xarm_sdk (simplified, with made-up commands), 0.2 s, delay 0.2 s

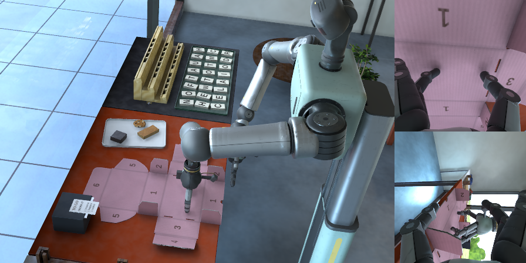R 279 -99 70, 0 98 -18, 0 18 98, 85, tips 0 -52 145, 23 103 129, 0 50 146, -23 103 129. L 440 21 23, 0 3 -100, 0 100 3, 80, tips 0 49 145, 23 -101 130, 0 -48 147, -23 -101 130. Base. Camera 367 1333 1344, 4 -80 -60, -99 -11 8
right.set_servo_cartesian([279.2, -98.9, 70.2, 100.5, 0.2, 180.0])
right.set_gripper_position(573)
right.move_thumb(0.0, -52.4, 145.3)
right.move_index(23.0, 103.1, 128.6)
right.move_middle(0.0, 50.3, 146.5)
right.move_ring(-23.0, 103.1, 128.6)
left.set_servo_cartesian([439.8, 21.2, 23.4, 178.1, 0.0, -179.8])
left.set_gripper_position(537)
left.move_thumb(0.0, 49.4, 144.7)
left.move_index(23.0, -101.3, 130.4)
left.move_middle(0.0, -48.0, 146.7)
left.move_ring(-23.0, -101.3, 130.4)
base.move(0.0, 0.0, 0.0)

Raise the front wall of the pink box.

right.set_servo_cartesian([278.6, -97.6, 70.5, 100.5, 0.3, 180.0])
right.set_gripper_position(575)
right.move_thumb(0.0, -52.7, 144.7)
right.move_index(23.0, 102.4, 129.2)
right.move_middle(0.0, 50.1, 146.6)
right.move_ring(-23.0, 102.5, 129.2)
left.set_servo_cartesian([439.4, 22.4, 7.5, 178.0, 0.4, -179.7])
left.set_gripper_position(545)
left.move_thumb(0.0, 49.9, 144.7)
left.move_index(23.0, -102.9, 128.9)
left.move_middle(0.0, -48.5, 147.0)
left.move_ring(-23.0, -102.9, 128.9)
base.move(0.1, 0.1, 0.0)
